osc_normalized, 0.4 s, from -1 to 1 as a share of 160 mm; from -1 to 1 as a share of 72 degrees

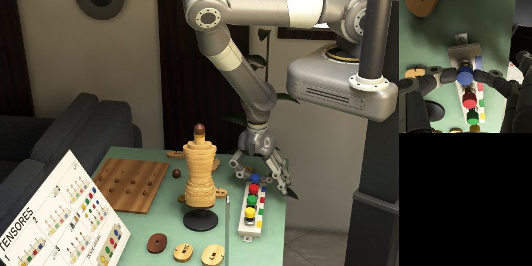R 296 65 53, 0 0 -100, -95 -31 0, 22, tips 0 -25 157, 30 95 176, 0 21 159, -30 98 176. Base. Camera -520 1336 981, 56 -69 -45, -78 -63 -1

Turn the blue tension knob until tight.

[0.001, 0.000, 0.008, -0.001, 0.001, -0.039, 0.90, 0.000, 0.000, 0.000, 0.000, 0.000, 0.000, 0.000, 0.000, 0.000, 0.000, 0.000, 0.000, 0.000, 0.000, 0.000]
